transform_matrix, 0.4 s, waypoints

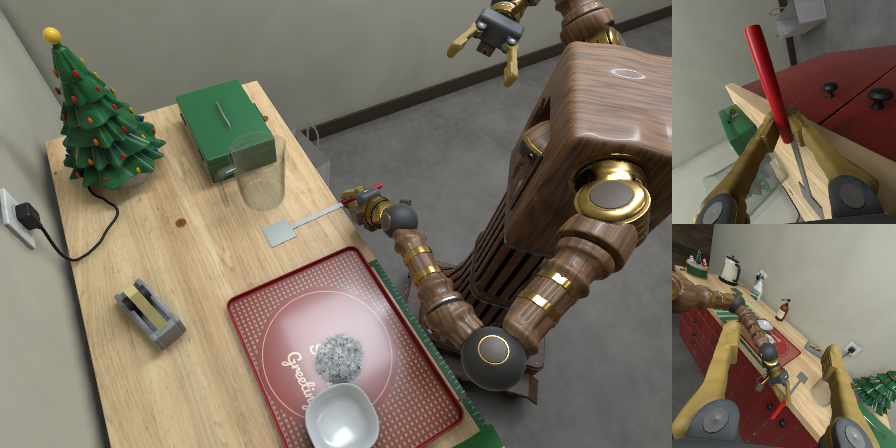R 310 58 345, 14 99 -7, 97 -13 22, 100. L 506 172 5, 61 -55 -57, -43 39 -82, 6. Camera 384 784 801, 14 -55 -82, -96 -29 4
right matrix: -0.205 0.968 0.145 0.310 0.102 -0.126 0.987 0.058 0.974 0.217 -0.073 0.345; gripper: 0.100
left matrix: -0.670 -0.425 0.609 0.506 -0.742 0.386 -0.548 0.172 -0.002 -0.819 -0.574 0.005; gripper: 0.006

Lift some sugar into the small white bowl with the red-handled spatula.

right matrix: -0.206 0.968 0.145 0.311 0.101 -0.126 0.987 0.058 0.973 0.218 -0.072 0.345
left matrix: -0.407 -0.530 0.744 0.497 -0.912 0.182 -0.369 0.161 0.060 -0.828 -0.557 0.080; gripper: 0.000
